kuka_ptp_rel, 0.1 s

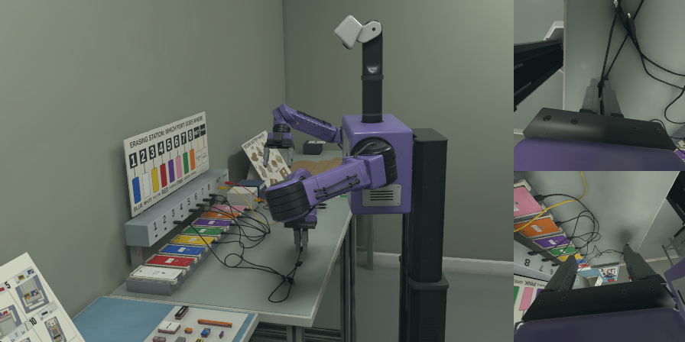R joints 150 114 49 127 -30 -116 -12, 361 -330 240, 12 56 -82, -98 21 0, 84. L joints 82 42 77 139 -78 -98 29, 275 80 68, -1 -2 -100, 99 -17 0, 11. Torso joints 830. Base. Camera 261 1574 691, 9 -97 -24, -100 -8 -5

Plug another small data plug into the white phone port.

R: PTP_REL {A1 -0.04, A2 0.13, A3 -0.01, A4 0.01, A5 -0.07, A6 -0.03, A7 -0.08}
L: PTP_REL {A1 2.42, A2 3.59, A3 2.85, A4 0.56, A5 4.17, A6 0.31, A7 1.37}
L: GRIP(0.1)
